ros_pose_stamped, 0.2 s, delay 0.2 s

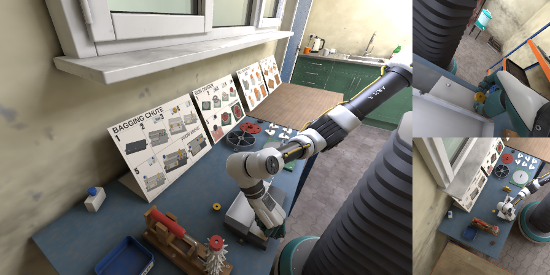R 430 -314 52, 0 0 -100, -12 99 0, 24, tips 15 28 124, 24 66 126, 6 68 126, -10 41 66, -21 39 60. Base. Camera 798 -217 586, -59 -59 -55, -73 69 4
pose: {position: {x: 0.4304, y: -0.3143, z: 0.0523}, orientation: {x: -0.062, y: 0.998, z: -0.001, w: 0.001}}
gripper: {position: 0.0238}
thumb: {thumb_x: 0.0148, thumb_y: 0.0282, thumb_z: 0.1240}
index: {index_x: 0.0239, index_y: 0.0662, index_z: 0.1256}
middle: {middle_x: 0.0064, middle_y: 0.0679, middle_z: 0.1255}
ring: {ring_x: -0.0102, ring_y: 0.0405, ring_z: 0.0656}
little: {little_x: -0.0211, little_y: 0.0388, little_z: 0.0599}
base: {forward: 0.0000, left: 0.0000, turn_left: 0.000}

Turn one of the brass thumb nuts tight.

pose: {position: {x: 0.4308, y: -0.3147, z: 0.0515}, orientation: {x: 0.105, y: 0.994, z: -0.002, w: 0.004}}
gripper: {position: 0.0042}
thumb: {thumb_x: 0.0179, thumb_y: 0.0567, thumb_z: 0.1129}
index: {index_x: 0.0217, index_y: 0.0507, index_z: 0.1204}
middle: {middle_x: 0.0055, middle_y: 0.0523, middle_z: 0.1194}
ring: {ring_x: -0.0102, ring_y: 0.0405, ring_z: 0.0626}
little: {little_x: -0.0201, little_y: 0.0388, little_z: 0.0567}
base: {forward: -0.0001, left: 0.0001, turn_left: 0.000}
